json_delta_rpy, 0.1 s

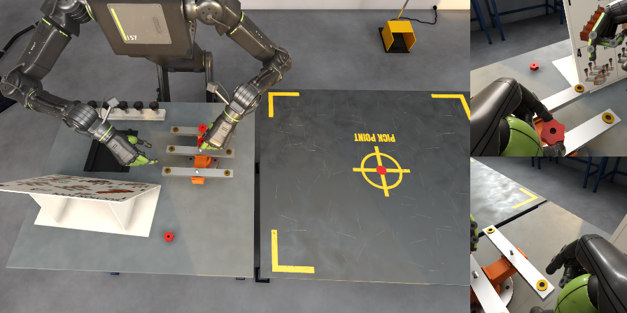R 441 30 173, -28 49 -82, 88 48 -1, 29, tips 15 16 124, 15 77 125, 6 44 74, -10 40 66, -21 39 60. L 384 192 156, -12 -56 -82, -97 22 0, 16, tips 15 -25 124, 15 -67 125, 6 -45 63, -10 -42 56, -22 -42 51. Base. Camera 845 345 965, -45 -4 -89, -5 100 -3

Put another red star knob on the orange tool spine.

{"left": {"position": {"x": -0.8, "y": 0.2, "z": -7.7}, "grip": 0.00}}
